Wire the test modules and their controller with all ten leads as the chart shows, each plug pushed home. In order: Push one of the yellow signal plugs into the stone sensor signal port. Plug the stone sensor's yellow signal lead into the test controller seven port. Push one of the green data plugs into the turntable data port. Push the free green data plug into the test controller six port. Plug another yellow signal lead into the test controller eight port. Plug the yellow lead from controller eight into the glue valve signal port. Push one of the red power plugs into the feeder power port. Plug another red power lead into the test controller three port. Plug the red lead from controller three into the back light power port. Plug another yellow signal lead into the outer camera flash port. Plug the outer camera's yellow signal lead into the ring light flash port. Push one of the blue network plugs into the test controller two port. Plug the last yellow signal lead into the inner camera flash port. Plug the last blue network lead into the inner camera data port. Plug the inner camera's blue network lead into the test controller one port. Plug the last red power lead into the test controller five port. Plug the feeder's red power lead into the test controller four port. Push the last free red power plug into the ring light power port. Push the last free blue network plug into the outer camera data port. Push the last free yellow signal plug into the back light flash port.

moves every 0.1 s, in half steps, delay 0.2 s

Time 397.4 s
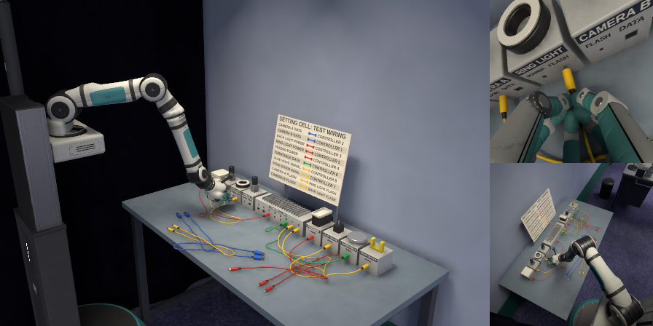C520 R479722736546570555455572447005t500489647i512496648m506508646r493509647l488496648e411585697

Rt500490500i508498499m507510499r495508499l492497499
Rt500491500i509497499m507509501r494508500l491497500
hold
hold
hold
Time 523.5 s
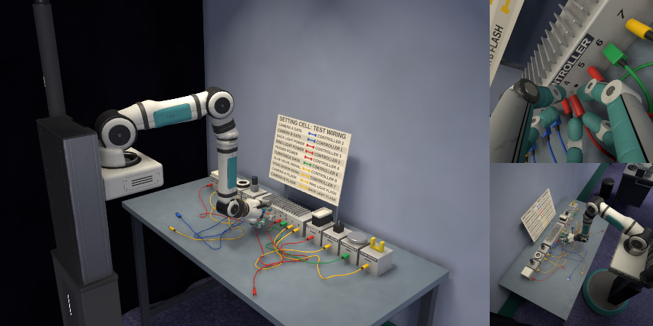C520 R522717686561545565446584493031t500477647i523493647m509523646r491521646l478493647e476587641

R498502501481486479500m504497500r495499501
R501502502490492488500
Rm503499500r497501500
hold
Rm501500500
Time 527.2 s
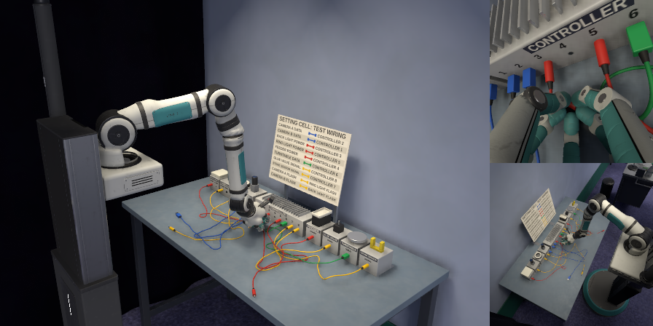C520 R517726685534567566461574445012t500486647i514495647m508511646r492512647l486496647e478585637

R474498476m500499500
R477498478
R485496486
R494492493
R499480498
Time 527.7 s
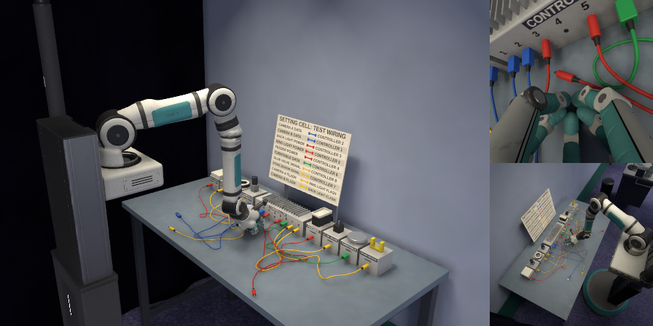C520 R511726679534567566461574446012t500486647i514495647m509512647r492511647l486496647e478583634

R496470495498498501500t500498500i501500500m501501500r499502500l498499500
R490466480494490500500t500496500i504499500m502504500r498504500l496498500
R483466465489482499500
R480468456487476500500r498502500l497499500
R480470454485476500500m501501500
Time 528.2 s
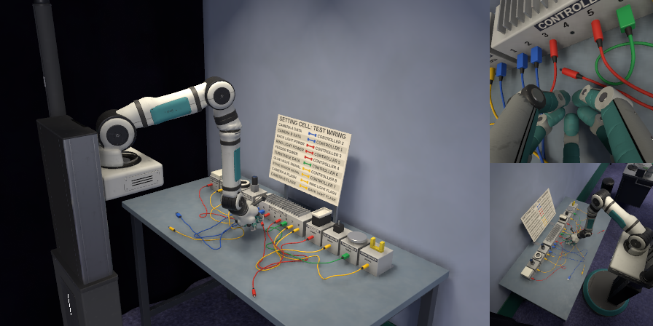C520 R509720677531569566464573441017t500483646i516495647m509513647r491514647l484495646e478577632

R480472456485476500500
R482474460487478500500
R488482472492486500500
hold
hold
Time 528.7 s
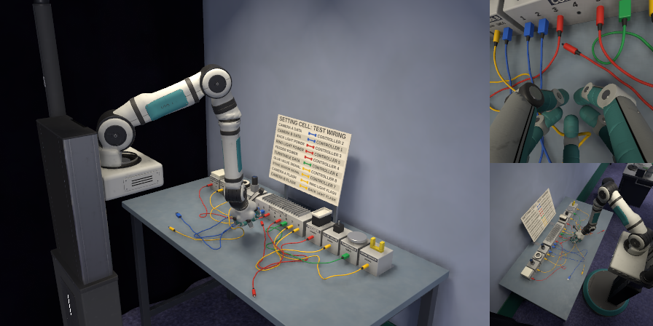C520 R504713665519576562478565427020t500482647i518494647m511515647r489515647l482494646e476566623

hold
hold
R513508521504510499500t500498500i501500500m501501500r499502500l499500500
R530516543507522496500t500497500i502499500m502502500l498499500
R538522556509526495500r499502500
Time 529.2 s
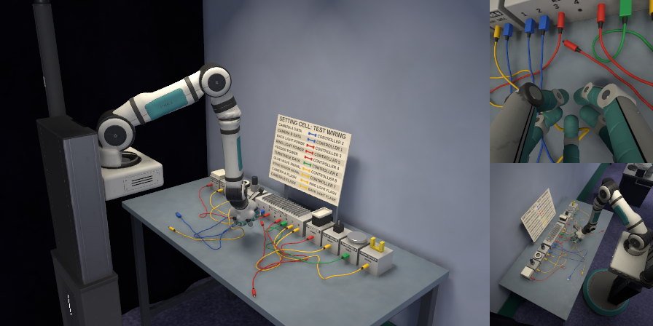C520 R504713665518576562478564427020t500482646i518494647m511515647r489515647l482494646e476565622

R537522554509526495500
R537520554509528495500i501500500l499500500
R536522550509526495500
R533530540505516496500
R526540525
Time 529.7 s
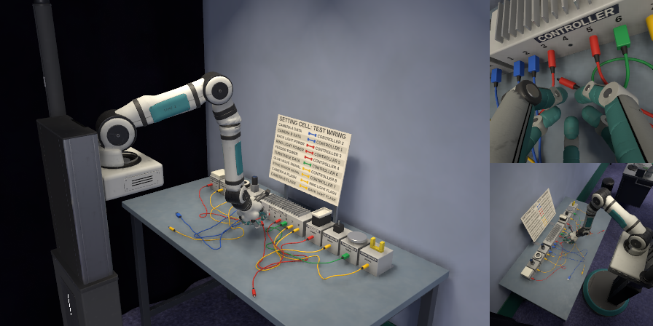C520 R515719680535571561464571439026t500479647i520493647m512517647r488517647l480493646e476573633

R517536514
R508528506
R502514501
R500510500m501505502
Rm502507503r500504501
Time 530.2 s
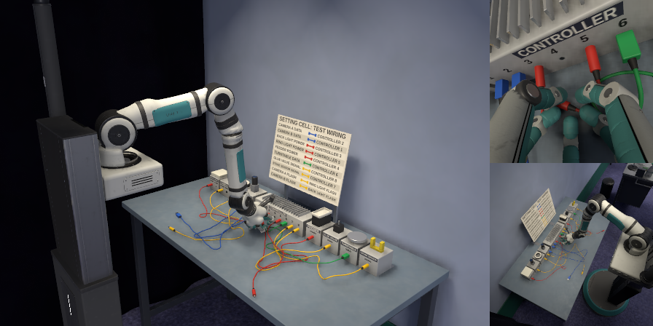C520 R520727685539570560462572442021t500479647i520493647m511512645r488514646l480493646e477584639

Rt500502500i498501500m500505503r501502501l501501500
Rt500505500i495502500m498501502r503499501l505502500
Rt500508500i492503500r505496501l508503500
Rt500505500i495502500m498501502r503499501l505501500
R498504501t500505500i494502500m498501502r503498501l505501500
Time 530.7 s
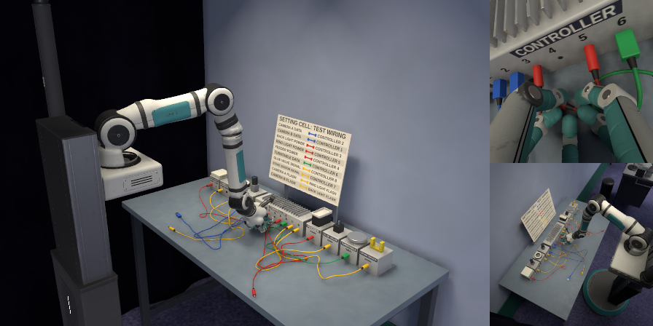C520 R520728685539570560462572441015t500482647i517495647m510509645r489512646l482495647e477584639

Rt500504500m498501502r502499501l505501500
Rt500502499i496502498m499503501r502499499l503501498
Rt500505497i490504494m496498498r505495496l508503495
Rt500509495i485505491m493494495r508490493l513505492
R496502499t500510495i484506490m492492494r508489492l514505492
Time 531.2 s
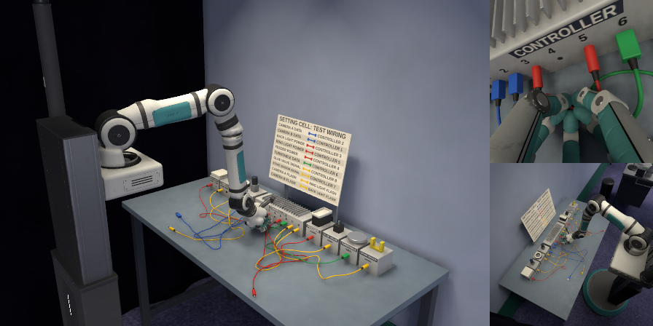C520 R520728685539570560462572441006t500488646i512495648m507507645r493509646l488496647e477585639

Rt500499501i499501500m501504503r499501502l499500501
Rt500499501i498502499m501503502r499500501l501500500
R497502497t500503498i492504496m497498499r503495497l506502497
Rt500501499i497502498m500503501r501499499l502501499
R495500497t500501500i498502499m500503502r500501500l502501500
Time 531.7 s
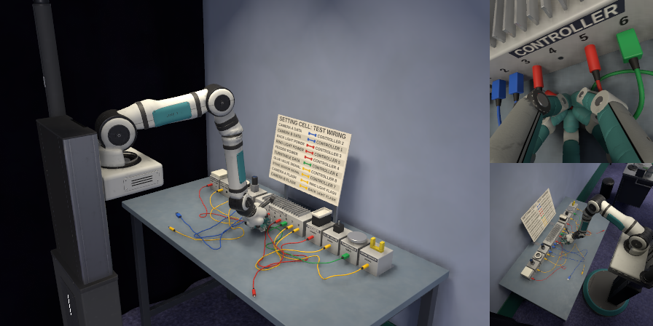C520 R520728685539569560463572441004t500489647i512495648m506506645r494508647l488496647e477585639

R486500489501498502500
R477500480499494502500i498502499m500504503
R471500473499494502500l502501499
R469500474498494501500
R469500474498492501500m499505502r501499500
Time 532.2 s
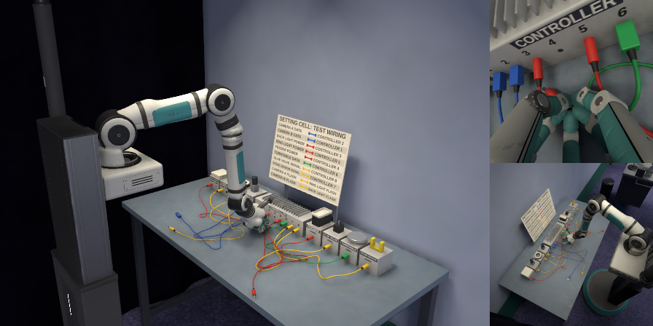C520 R518728683537570561464571440005t500489647i512495648m507506646r493509647l488496648e477584638

R471500473499492502500
R472500475497492503500m499506502
R474500476497492503500
R482500482
Rt500499500i499501499m500508502r500501500l500500499
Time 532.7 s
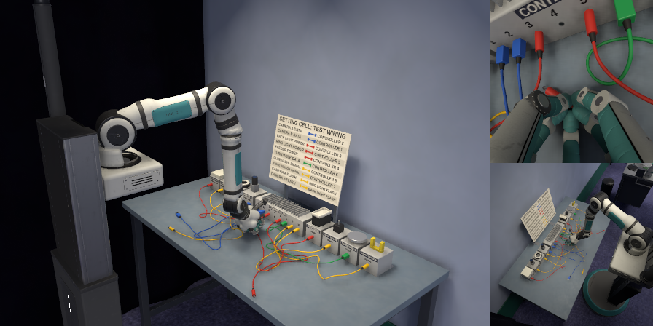C520 R511728677533572562467570437005t500489647i513495648m506507646r493509647l488496648e478582634

R495500497500500500500t500496500i502500499m503511502r498503500l497499499
Rt500493500i505499499m506515502r496506500l494498499
Rt500490500i508498499m509519502r494508500l491497500
R494502495m510520502r494510500l492498500
Ri505498500m510520503r494510500
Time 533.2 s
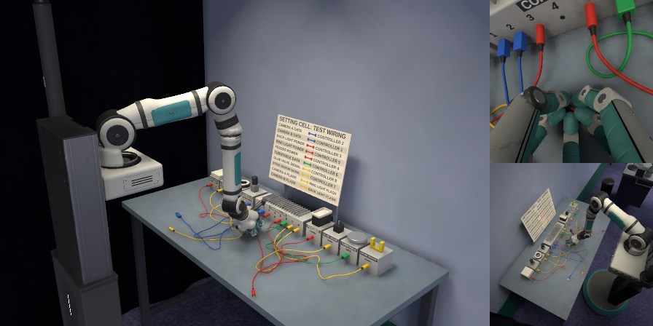C520 R510728676532572562468570436013t500483647i515495647m507510645r491511646l485495647e478582633

Ri503499500m510520505r495509501
Rm510519506r495509502
R496504495m509519506
R496494495m510519507r496508503
R495482491501498502500t500503500i498501500m508514506r497506503l502500500
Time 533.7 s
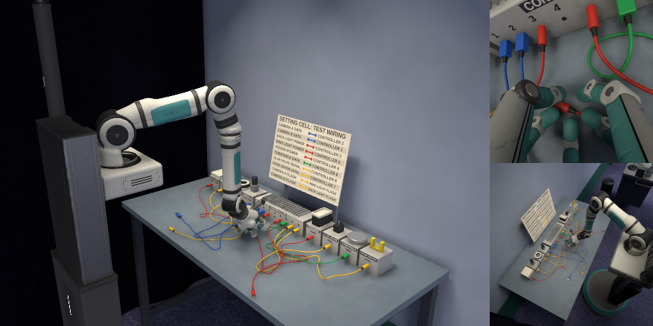C520 R509727676532572562468570436026t500477647i522493647m512516643r487517644l478493647e478581633

R487468479497486503500t500504499i496502500m501502503r501499501l504501500
R480456468494474502500m496493501r503496500l504501500
R476450463492468502500t500502500m496493499r503495500
R477454465493468504500m496494499r503495500
R487472477494480502500i498500499r501499499l501500499
